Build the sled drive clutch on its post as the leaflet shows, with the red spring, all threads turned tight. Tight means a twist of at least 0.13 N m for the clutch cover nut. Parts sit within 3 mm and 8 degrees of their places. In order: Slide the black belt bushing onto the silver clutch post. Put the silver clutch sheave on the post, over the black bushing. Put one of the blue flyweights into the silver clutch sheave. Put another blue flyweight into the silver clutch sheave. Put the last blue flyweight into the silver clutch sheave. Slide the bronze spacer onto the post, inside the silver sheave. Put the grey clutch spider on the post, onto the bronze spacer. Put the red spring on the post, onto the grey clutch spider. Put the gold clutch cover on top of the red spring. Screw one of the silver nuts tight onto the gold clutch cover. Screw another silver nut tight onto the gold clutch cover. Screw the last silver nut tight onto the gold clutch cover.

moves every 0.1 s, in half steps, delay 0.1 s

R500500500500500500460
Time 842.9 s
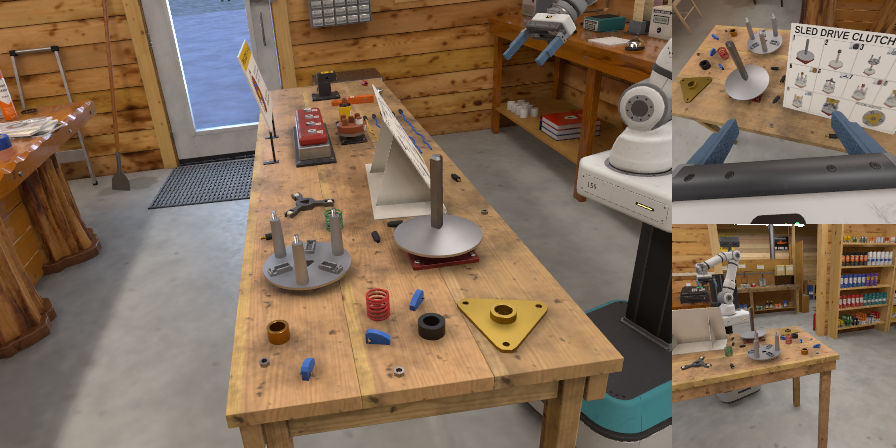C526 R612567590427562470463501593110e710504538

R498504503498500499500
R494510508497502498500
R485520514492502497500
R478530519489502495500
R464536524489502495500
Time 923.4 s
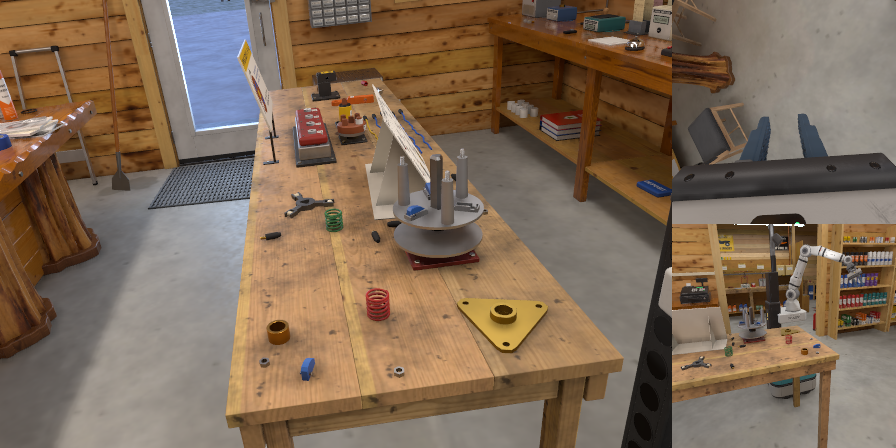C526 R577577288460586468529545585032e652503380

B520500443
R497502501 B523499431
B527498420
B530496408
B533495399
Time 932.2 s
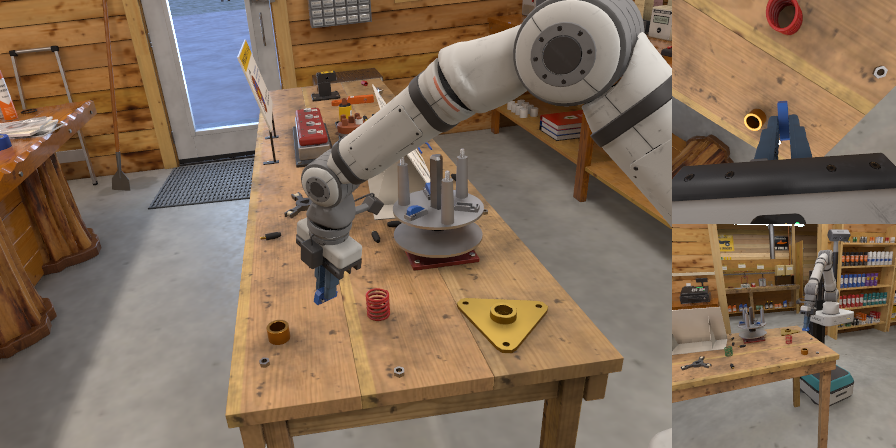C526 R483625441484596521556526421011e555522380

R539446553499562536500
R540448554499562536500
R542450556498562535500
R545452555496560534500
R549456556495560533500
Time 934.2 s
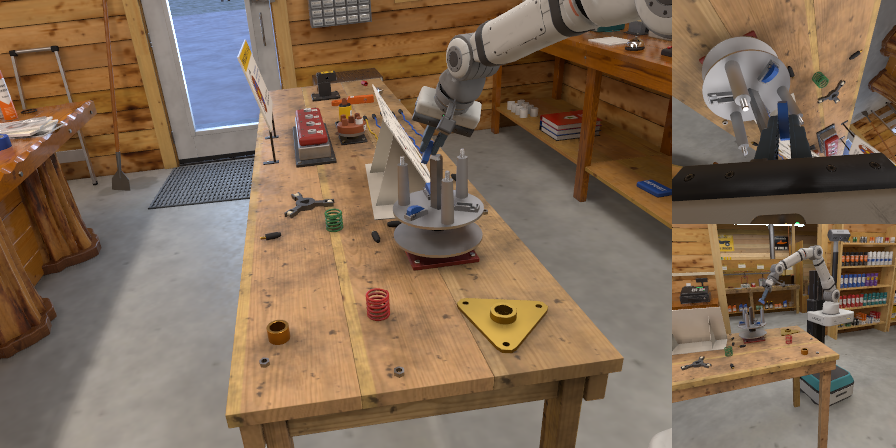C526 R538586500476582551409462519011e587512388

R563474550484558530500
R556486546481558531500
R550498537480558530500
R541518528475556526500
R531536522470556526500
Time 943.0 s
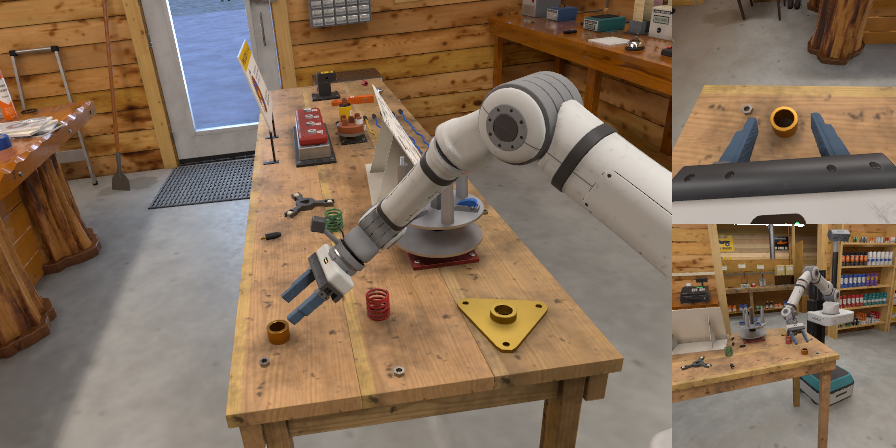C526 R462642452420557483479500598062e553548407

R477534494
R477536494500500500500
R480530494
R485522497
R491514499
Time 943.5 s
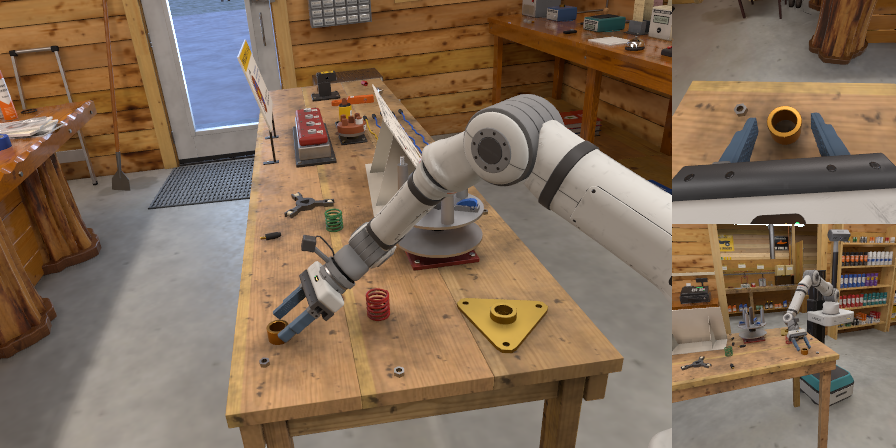C526 R456650450420557482478500598062e549555408

hold
hold
R500500500500500500460
R500500500500500500460
R500500500500500500460
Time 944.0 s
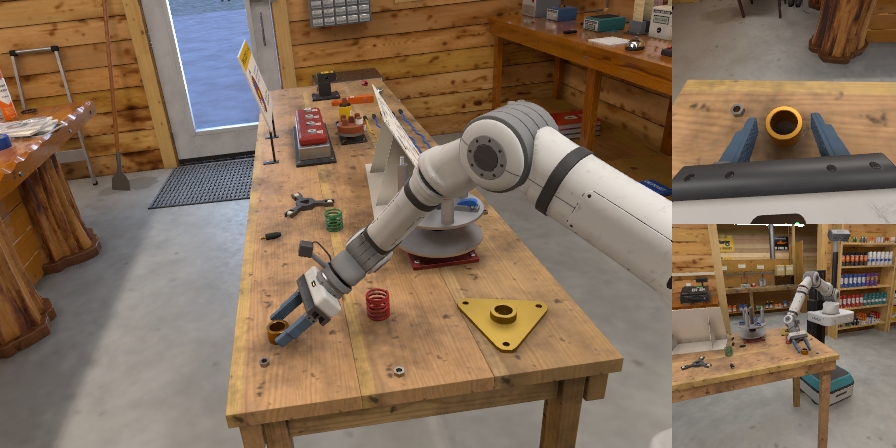C526 R455652450420557482478499598059e548557408

R500498500500500500460
R500500500500500500460
R500500500500500500490
R500500500500500500490
R500500500500500500490
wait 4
R500496500
R500492500
R500482500
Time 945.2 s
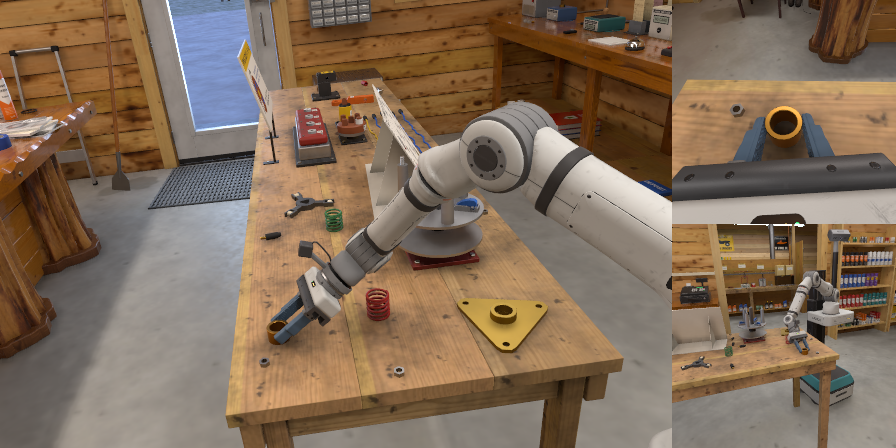C526 R455652450420557482478500598041e548557408

R503472502
R512460508500502500500
R521450515500504500500
R535438524499506502500
R548432533500508500500
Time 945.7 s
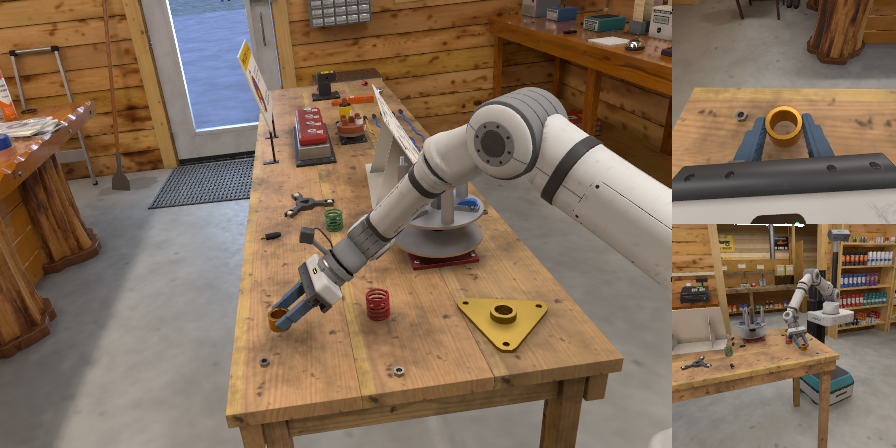C526 R457644451420557484480500598041e551551407

R563428546500512500500
R575426554500514500500
R583428559500514500500
R588430563500516500500
R591432562500516500500
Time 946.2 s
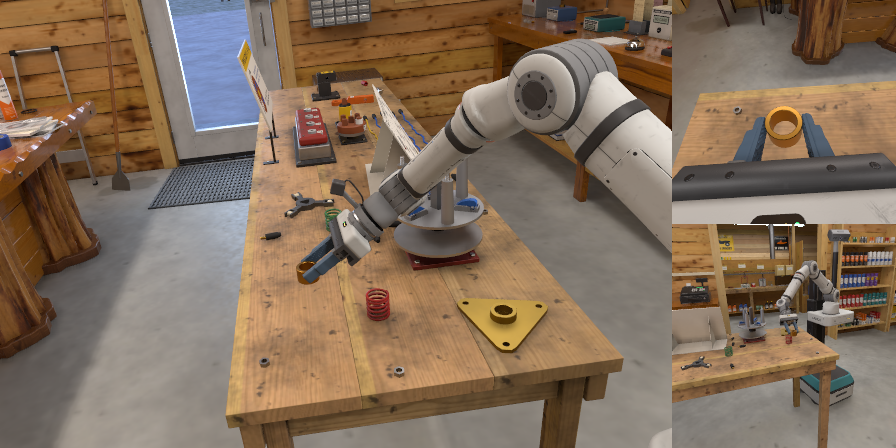C526 R474626464418557492490499599041e563538406

R593432562500516500500
R593434562500518500500
R595434563500518500500
R596434561500518500500
R597436560500518500500
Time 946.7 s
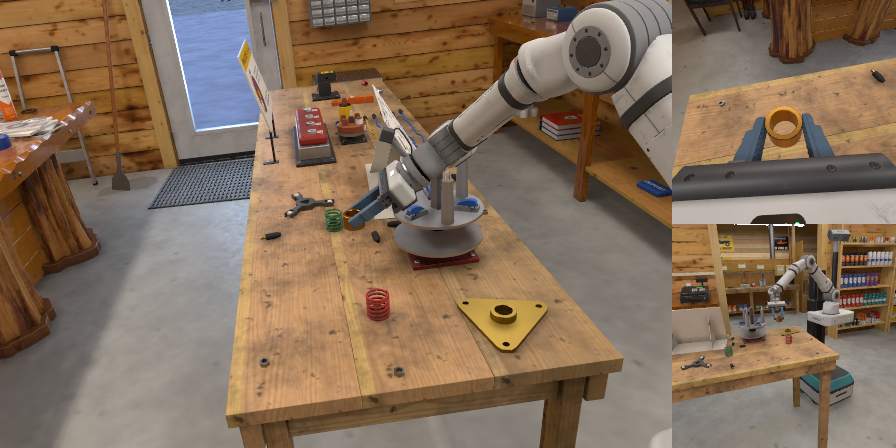C526 R498609480418557505505500600041e579528405

R598436558500518500500
R598436558502518501500
R600438556500518500500
R601440555500518500500
R602454553500518500500
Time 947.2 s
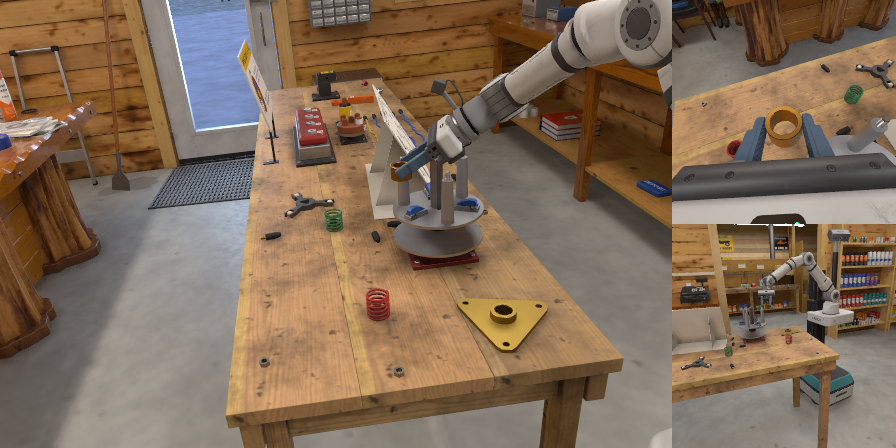C526 R523593496420557518521500598041e592522403

R599468551500518500500
R591486548500516500500
R583498542502514501500
R568512535502512501500
R552518526500510500500
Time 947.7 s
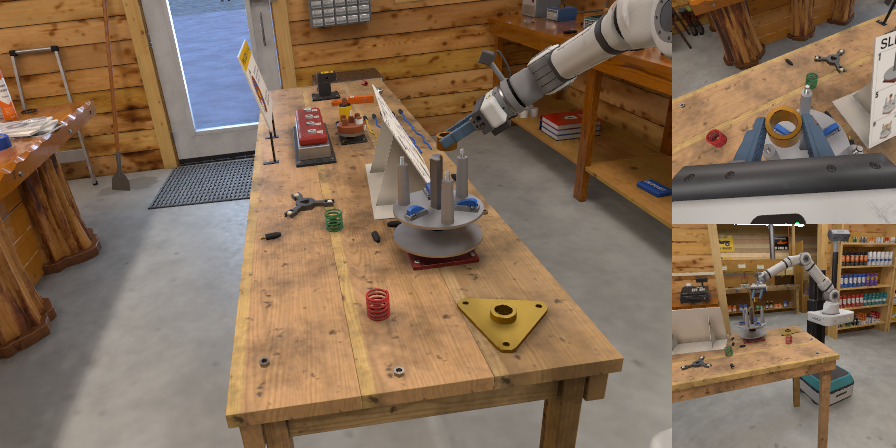C526 R548586509423557529535500594041e602522404

R535520517500508500500
R522516510
R511508505
hold
hold
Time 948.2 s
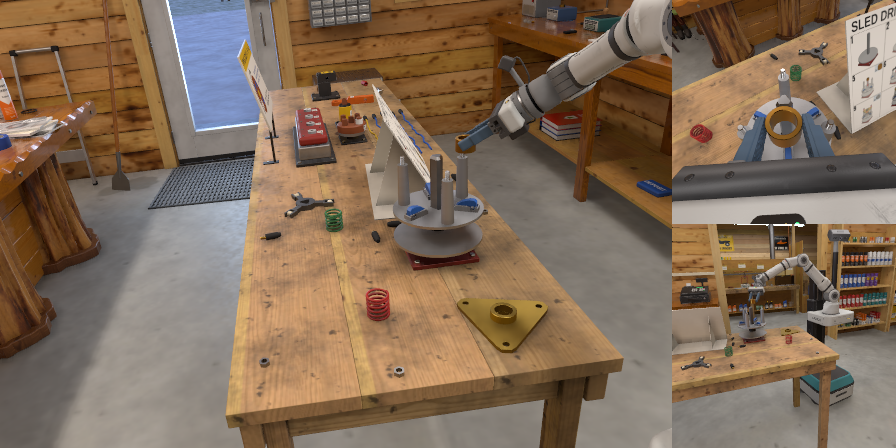C526 R557590513425557534541500591041e605524407

hold
R491498503
R480500508500502500500
R461502517
R448504523500502500500
R445506523
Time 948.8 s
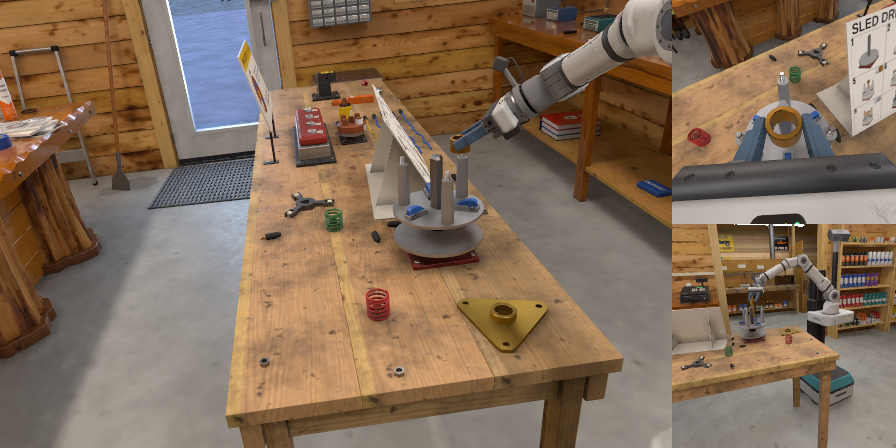C526 R553590515425557534541500591041e603525408

R453508519500502500500
R472512512
R485516507
R496522502
R498528499
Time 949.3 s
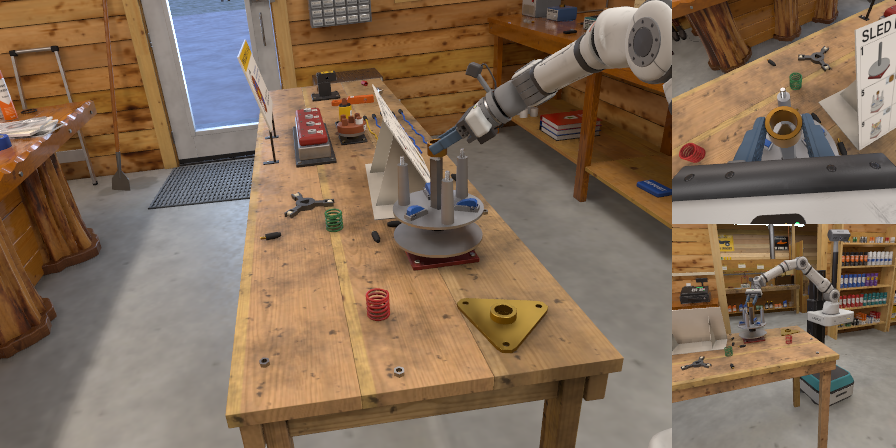C526 R543593519426557535542500591041e599530412

R500538500
R500548500
R500558500
R501560498
R501560498
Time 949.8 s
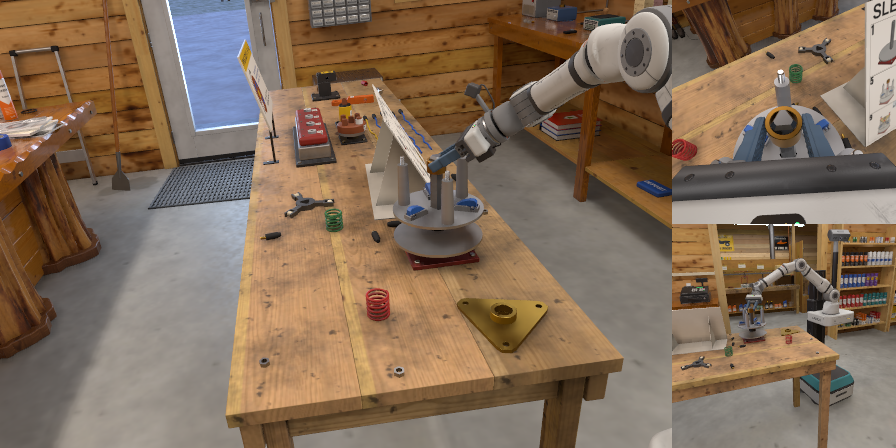C526 R542604520426557535542500591041e598533415

R500560500
R500558500
R500552500
R501540498
R501528498
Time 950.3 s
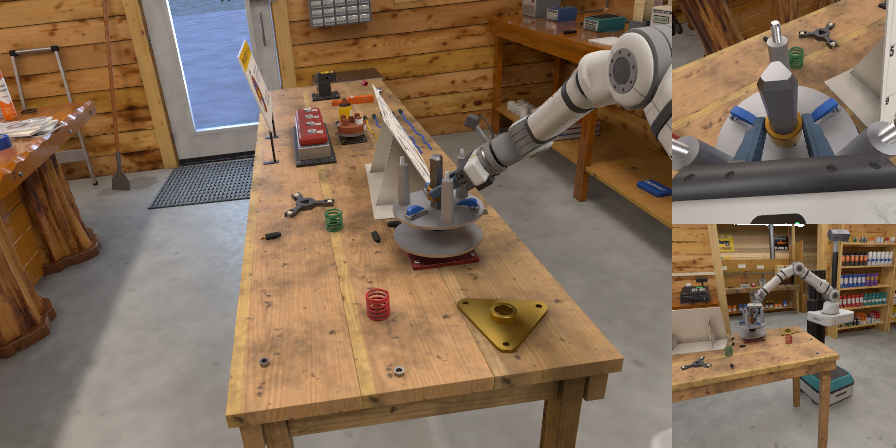C526 R542619520425557535542500591041e598540420

R500516500
R500508500
hold
hold
R500502500500500500512
hold
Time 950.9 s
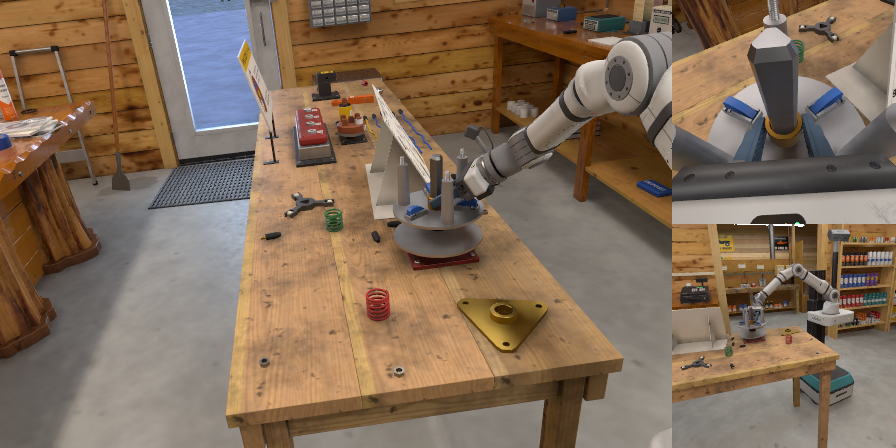C526 R542624520425557535542500591041e597542421

hold
hold
hold
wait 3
R501498498
R505494496
